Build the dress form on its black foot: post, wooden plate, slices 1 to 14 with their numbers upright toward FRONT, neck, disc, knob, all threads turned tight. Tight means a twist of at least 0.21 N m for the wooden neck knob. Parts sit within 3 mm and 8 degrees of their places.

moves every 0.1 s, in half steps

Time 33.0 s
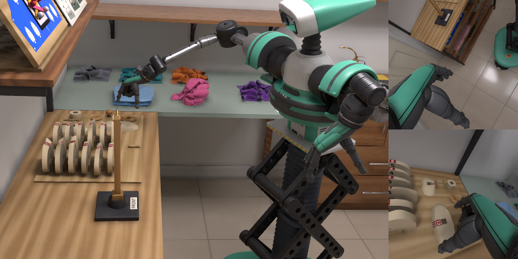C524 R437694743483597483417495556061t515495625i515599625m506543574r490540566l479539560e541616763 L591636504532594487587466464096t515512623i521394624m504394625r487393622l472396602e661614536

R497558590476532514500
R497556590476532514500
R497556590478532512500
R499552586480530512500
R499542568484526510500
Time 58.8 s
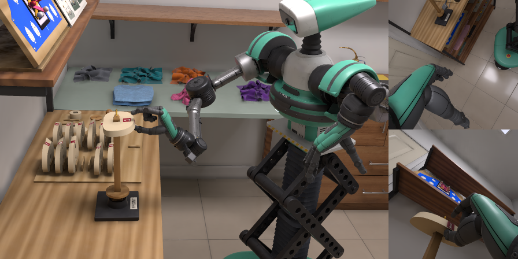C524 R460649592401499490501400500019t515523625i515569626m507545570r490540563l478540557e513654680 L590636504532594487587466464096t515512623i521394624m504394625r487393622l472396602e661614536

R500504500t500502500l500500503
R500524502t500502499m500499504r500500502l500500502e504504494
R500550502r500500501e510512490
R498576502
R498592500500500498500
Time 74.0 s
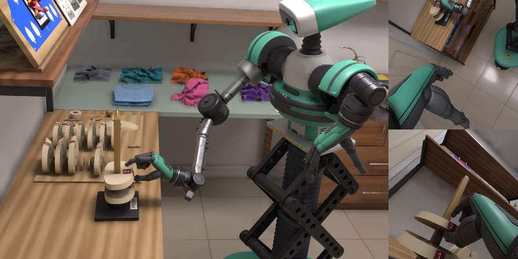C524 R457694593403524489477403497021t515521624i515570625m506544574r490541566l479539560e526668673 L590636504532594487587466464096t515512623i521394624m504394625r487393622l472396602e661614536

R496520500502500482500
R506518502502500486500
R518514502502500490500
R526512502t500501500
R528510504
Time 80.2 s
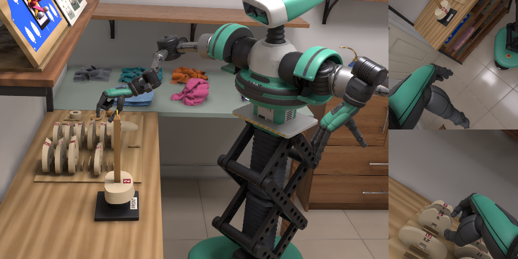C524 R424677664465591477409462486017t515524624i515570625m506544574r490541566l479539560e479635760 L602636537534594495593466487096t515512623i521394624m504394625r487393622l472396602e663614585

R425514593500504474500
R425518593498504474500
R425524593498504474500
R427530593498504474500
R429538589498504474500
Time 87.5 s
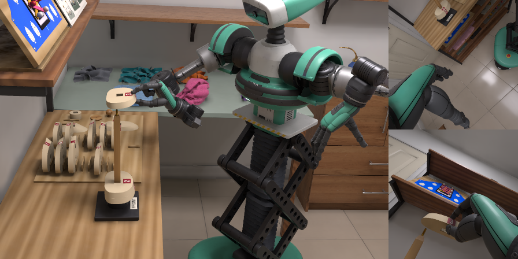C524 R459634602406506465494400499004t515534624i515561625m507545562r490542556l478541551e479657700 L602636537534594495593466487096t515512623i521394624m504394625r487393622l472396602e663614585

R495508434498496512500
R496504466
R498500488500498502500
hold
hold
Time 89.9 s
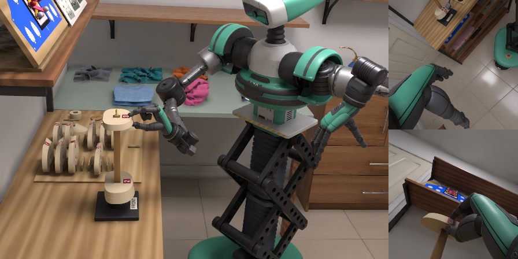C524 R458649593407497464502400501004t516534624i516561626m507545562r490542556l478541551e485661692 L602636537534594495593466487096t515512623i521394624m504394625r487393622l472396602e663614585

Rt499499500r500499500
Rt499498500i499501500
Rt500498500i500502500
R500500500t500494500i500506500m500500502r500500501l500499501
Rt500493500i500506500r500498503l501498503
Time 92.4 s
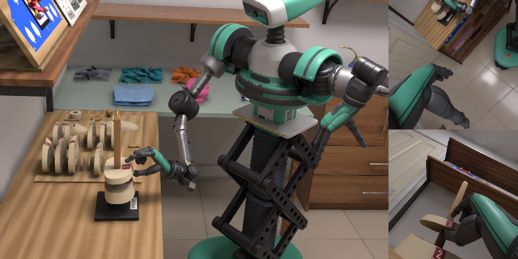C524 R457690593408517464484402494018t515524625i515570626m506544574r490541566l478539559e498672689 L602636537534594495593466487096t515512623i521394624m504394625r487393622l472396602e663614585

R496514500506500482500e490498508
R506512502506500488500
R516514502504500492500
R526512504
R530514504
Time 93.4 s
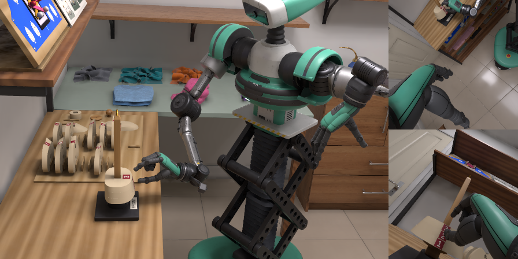C524 R465697594411528465474404490018t515524625i515570626m506544574r490541566l478539559e500675690 L602636537534594495593466487096t515512623i521394624m504394625r487393622l472396602e663614585

hold
R506484520
R511470542500500498500
R499462570500502490500
R479462586500502482500e447488589
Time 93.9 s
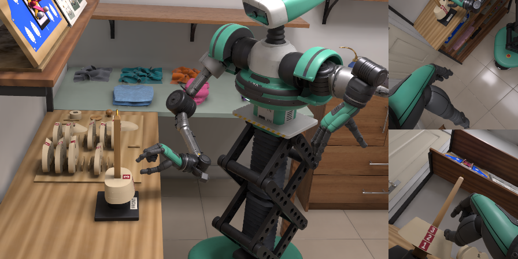C524 R465691603412532466470405490018t515524625i515570626m506544574r490541566l478539559e495675699 L602636537534594495593466487096t515512623i521394624m504394625r487393622l472396602e663614585

R453468595502502476500e443480601
R431474593502504472500e447472603
R419482593502504468500e455466603
R417482591502504468500e461456603
R419484591504504468500e467450600
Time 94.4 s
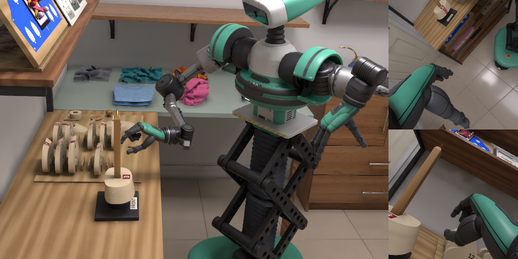C524 R448687626422554468446416489018t515524625i515570626m506544574r490541566l478539559e483668724 L602636537534594495593466487096t515512623i521394624m504394625r487393622l472396602e663614585

R419484591504504466500e473444598
R417484591504504466500e479436596
R417482591502504468500e483426592
R417484591502502468500
R417484591502502466500
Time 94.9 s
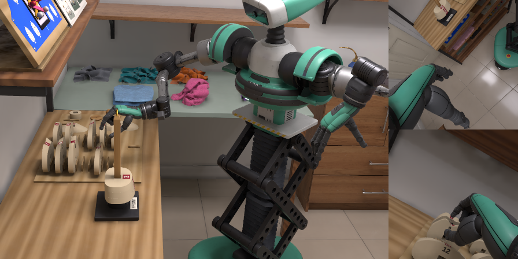C524 R428684649440575472424436489018t515524625i515570626m506544574r490541566l478539559e478651748 L602636537534594495593466487096t515512623i521394624m504394625r487393622l472396602e663614585

R417484591504504466500
R417486591504504466500
R415492591504504466500
R415496591502502466500
R415504591502502466500
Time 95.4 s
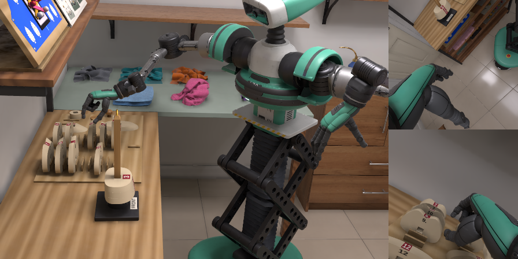C524 R409682672464590475409460491018t515524625i515570626m506544574r490541566l478539559e480633763 L602636537534594495593466487096t515512623i521394624m504394625r487393622l472396602e663614585

R415510593502502464500
R417520591502502464500
R419526589500502466500
R421536585500502466500
R427540579500502468500
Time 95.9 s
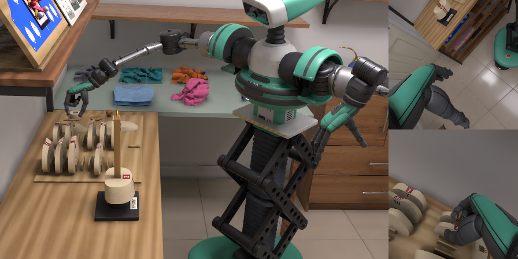C524 R389689694492596475401489492018t515524625i515570626m506544574r490541566l478539559e481629765 L602636537534594495593466487096t515512623i521394624m504394625r487393622l472396602e663614585

R443540563498500474500
R461532545498500482500
R480518522
R494506508
R500498502502500500500
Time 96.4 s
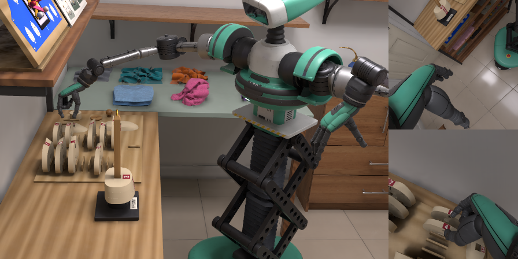C524 R382694702502596474400500492018t515524625i515570626m506544574r490541566l478539559e478634760 L602636537534594495593466487096t515512623i521394624m504394625r487393622l472396602e663614585

hold
hold
hold
R500522500e498500496
R500544500
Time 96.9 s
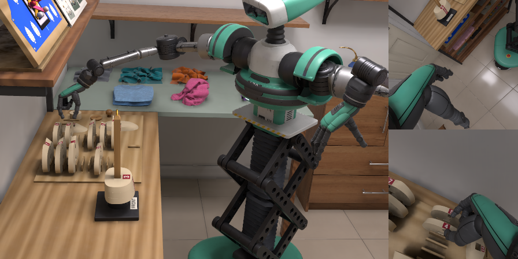C524 R383697702502597474400500492018t515524625i515570626m506544574r490541566l478539559e478634759 L602636537534594495593466487096t515512623i521394624m504394625r487393622l472396602e663614585

R500554498
R502550498
R500530502
hold
R500500500
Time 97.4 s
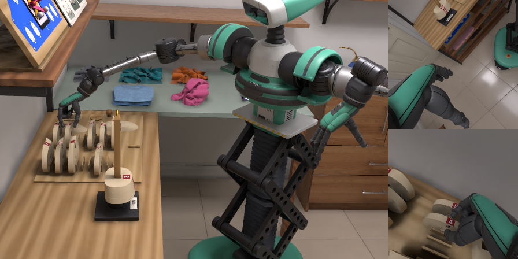C524 R382704702502597474400500492018t515524625i515570626m506544574r490541566l478539559e477637757 L602636537534594495593466487096t515512623i521394624m504394625r487393622l472396602e663614585

Rt500504500i500495500
Rt500506500i500493500
Rt500506500i500493500
Rt500505500i500493500
Rt500505500i501493500
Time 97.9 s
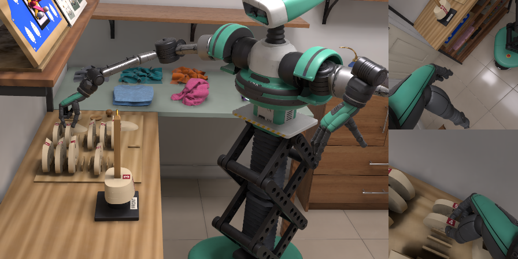C524 R383705702502597474400500492007t515531625i515561626m506544574r490541566l478539559e477637757 L602636537534594495593466487096t515512623i521394624m504394625r487393622l472396602e663614585

Rt500505500i501493500
Rt500504499i501495498
Rt501509497i502490496m500499498r500500498l501500499
Rt501514495i502485494m500500497r500500497l501501497
Rt501515495
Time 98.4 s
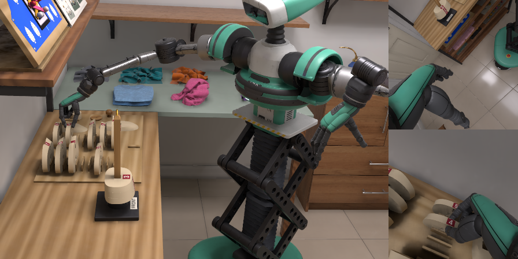C524 R382705702502597474400500492004t515532624i516559626m506544572r490541564l479540557e477637757 L602636537534594495593466487096t515512623i521394624m504394625r487393622l472396602e663614585

Rt501516495i502485495m500500497r500500497l501500497
Rm500500497r500500497l500500498
Rt502515495m500500497l500500498
Rm500500497r500500497l500500498
hold
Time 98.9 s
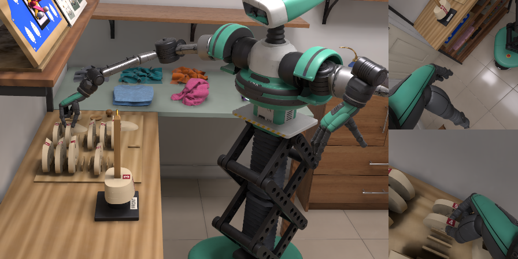C524 R382705702502597474400500492004t515532624i516559626m506544568r490541560l479540554e477637757 L602636537534594495593466487096t515512623i521394624m504394625r487393622l472396602e663614585

Rm500500497r500501497l500501498
R500486502
R500464502m500500497r500501498l500501498
R500436500
R502416498m500500497r499501498l500501499
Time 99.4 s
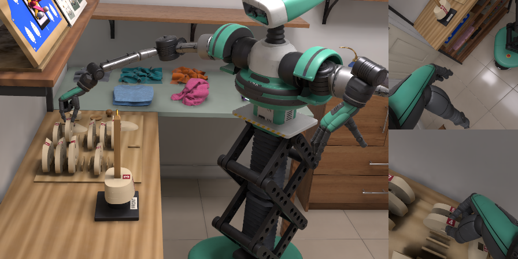C524 R382696702502597474400500492004t515532624i516559626m506544564r490542557l478541551e478635759 L602636537534594495593466487096t515512623i521394624m504394625r487393622l472396602e663614585

R500404500
R500404502
R502404498500500502500
R508406492500500504500
R520416472500500514500
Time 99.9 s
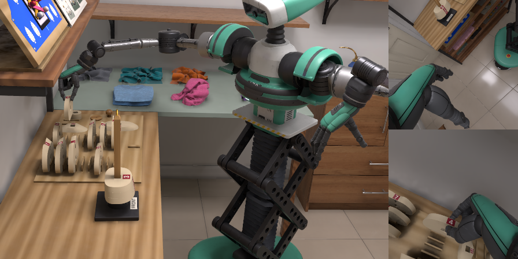C524 R383673701500597474400498493004t515532624i516559626m506544563r490542556l478542551e479628762 L602636537534594495593466487096t515512623i521394624m504394625r487393622l472396602e663614585

R535434446500500526500
R551450423500500536500
R557456415499500540500
R557458413499500540500
R555460415499500540500
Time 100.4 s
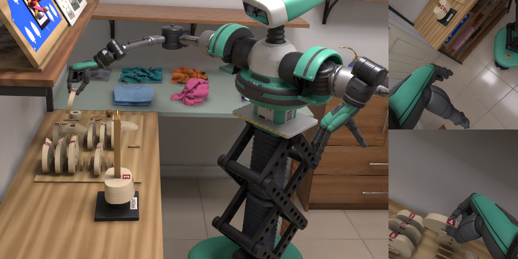C524 R394660682470592475406467493004t515532624i516559626m506544563r490542556l478542551e482625766 L602636537534594495593466487096t515512623i521394624m504394625r487393622l472396602e663614585

R557462415501500540500
R559462415499500540500
R563462413499500540500e480528466
R567464413499500540500
R573464413499500542500
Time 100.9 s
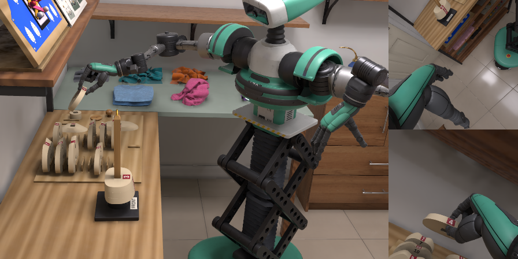C524 R409651661440576474423437493004t515532624i516559626m506544563r490542556l478542551e477631759 L602636537534594495593466487096t515512623i521394624m504394625r487393622l472396602e663614585

R575468415497500540500
R577470417497498538500
R579470419497498538500
R583474419497498538500e487548420
R585476421496498536500e491546416
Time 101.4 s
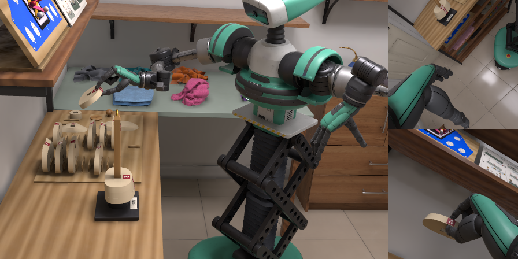C524 R428643640419552471447415494004t515532624i516559626m506544563r490542556l478542551e473644742 L602636537534594495593466487096t515512623i521394624m504394625r487393622l472396602e663614585

R585476423496498534500e495540414
R585480423496496534500e501538414
R585480423494496534500e505532412
R587482425494496534500e509528412
R583482421496496534500e513522408
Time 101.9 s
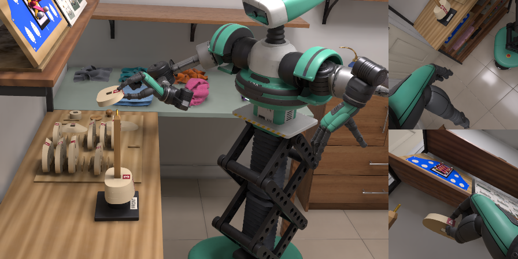C524 R449637620409526468474403497004t515532624i516559626m506544563r490542556l478542551e473653721 L602636537534594495593466487096t515512623i521394624m504394625r487393622l472396602e663614585

R573484413496496534500e517516406
R553492405496496530500e523510406
R529500398494496526500e527504406
R509506406496496520500e525498418
R499508424498496516500
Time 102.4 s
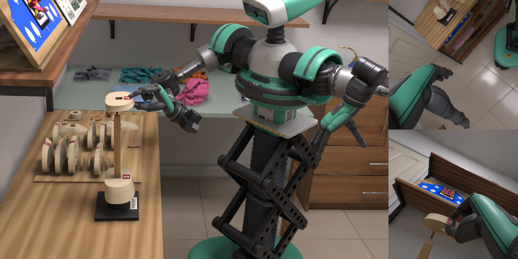C524 R458635597406503465497400499004t515532624i516559626m506544563r490542556l478542551e479655697 L602636537534594495593466487096t515512623i521394624m504394625r487393622l472396602e663614585

R495504454
R498500480498498504500
R498500498
hold
hold
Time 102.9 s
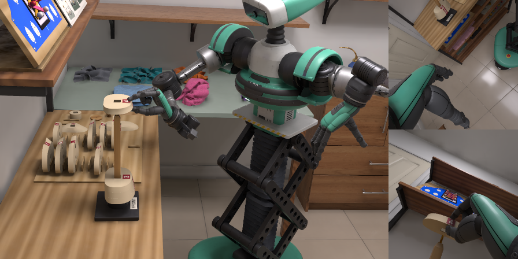C524 R458635593407500464500400500004t515532624i516559626m506544563r490542556l478542551e481655692 L602636537534594495593466487096t515512623i521394624m504394625r487393622l472396602e663614585

R498514500500500502500
R498528502500502506500
R498536502500502506500
R500534500
R500532500
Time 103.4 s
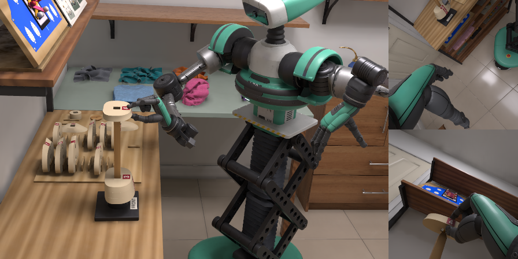C524 R458642593407497465503400500004t515532624i516559626m506544563r490542556l478542551e482657692 L602636537534594495593466487096t515512623i521394624m504394625r487393622l472396602e663614585

R500532500
R500530502
R500526502t501511497i502488496r500501500
R500516500t501504499i501496499r500501500
R500506500t500499500i500501500r500499500
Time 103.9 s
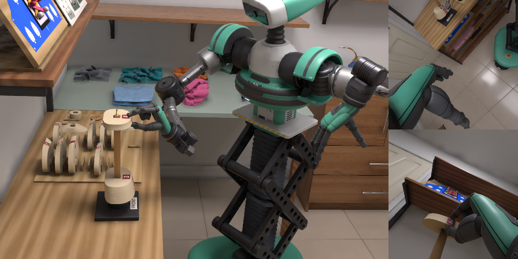C524 R457648593407497465503400500005t515532624i516560626m506544563r490543556l478542551e484660692 L602636537534594495593466487096t515512623i521394624m504394625r487393622l472396602e663614585

Rt500499500i500501500r500499500
Rt500498500i500502500
Rt500498500i500502500
Rt500495500i499507500m500500502r500500501l500499501
Rt500493500i499508499m500497504r500498503l500500503
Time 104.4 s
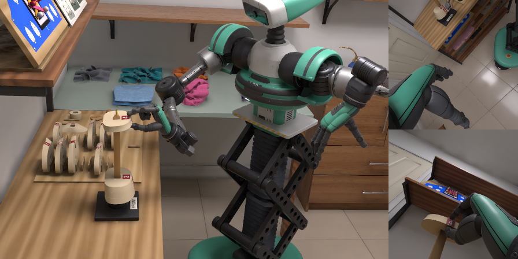C524 R457648593406497465503400500013t515527624i515565626m506544564r490542557l478541552e484660692 L602636537534594495593466487096t515512623i521394624m504394625r487393622l472396602e663614585

Rm500500505r500499506l500499504
Rm500500504r500499504l501497504
R500504500m500502505r500500503l501498505
R500522500m500500506r500500502
R500544500m500500505r500500502e512510494
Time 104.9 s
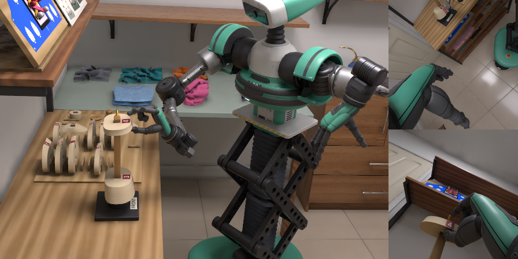C524 R457651593406497465503400500019t515522624i515570625m507544572r490540563l478539558e484660692 L602636537534594495593466487096t515512623i521394624m504394625r487393622l472396602e663614585

R502568500i500499500r500500502l500500502e518516490
R502582500500500498500r500500502
R502594500500500496500r500500502
R500592500500500496500
R500592500500498496500m500500501r500500501
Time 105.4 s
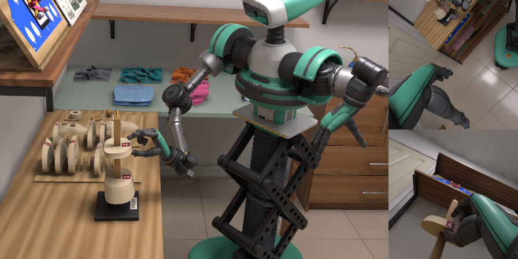C524 R458672593407498464502400500019t515522624i515569625m507544574r490540566l478539560e491666689 L602636537534594495593466487096t515512623i521394624m504394625r487393622l472396602e663614585

R502588500502498496500
R500570500504500492500
R496548500504500488500
R492528500506500484500
R492516500508500482500
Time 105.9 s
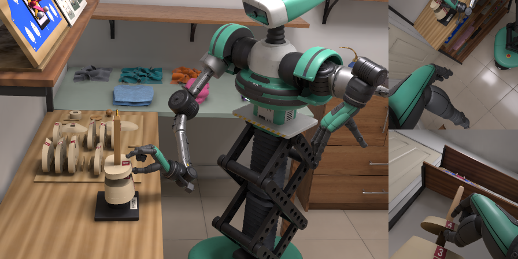C524 R457686593407508464493400497019t515522624i515569625m507543574r490540566l478539560e498671687 L602636537534594495593466487096t515512623i521394624m504394625r487393622l472396602e663614585

R494508500508500482500
R494508502506500484500
R506510502504500488500
R516512502502500492500e500500502
R526512502
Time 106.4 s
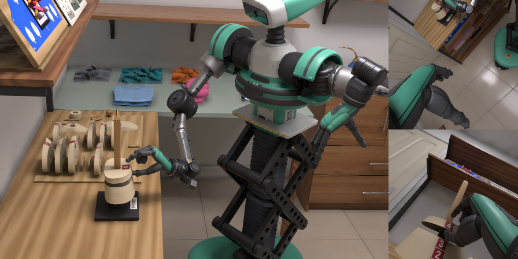C524 R458689593409519464482402493019t515522624i515569625m507543574r490540566l478539560e496671690 L602636537534594495593466487096t515512623i521394624m504394625r487393622l472396602e663614585

R528512504
R530516504
R528514504
R518508502t500501500
Rt500502500
